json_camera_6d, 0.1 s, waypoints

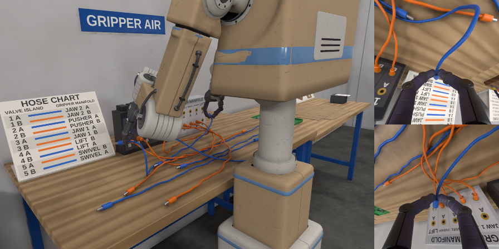R 116 -42 1230, -7 76 65, -98 9 -20, 3, tips 0 -10 147, 0 9 147. L -213 54 915, -40 85 35, -26 26 -93, 2, tips 0 9 147, 0 -9 147. Base. Camera 416, -3 -96 -27
{"right": {"position": [0.116, -0.042, 1.230], "rotation": [0.211, 0.647, -0.733, -0.975, 0.089, -0.202], "gripper": 0.003, "thumb": [0.000, -0.010, 0.147], "index": [0.000, 0.009, 0.147]}, "left": {"position": [-0.213, 0.054, 0.915], "rotation": [0.879, 0.463, -0.113, -0.257, 0.261, -0.930], "gripper": 0.002, "thumb": [0.000, 0.009, 0.147], "index": [0.000, -0.009, 0.147]}, "base": [0.000, 0.000, 0.000]}

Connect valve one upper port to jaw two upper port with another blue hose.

{"right": {"position": [0.106, -0.047, 1.229], "rotation": [0.199, 0.647, -0.736, -0.978, 0.082, -0.193], "gripper": 0.000, "thumb": [0.000, -0.002, 0.143], "index": [0.000, -0.001, 0.143]}, "left": {"position": [-0.208, 0.045, 0.928], "rotation": [0.881, 0.460, -0.109, -0.253, 0.266, -0.930], "gripper": 0.000, "thumb": [0.000, 0.002, 0.143], "index": [0.000, 0.001, 0.142]}, "base": [0.000, 0.000, 0.000]}
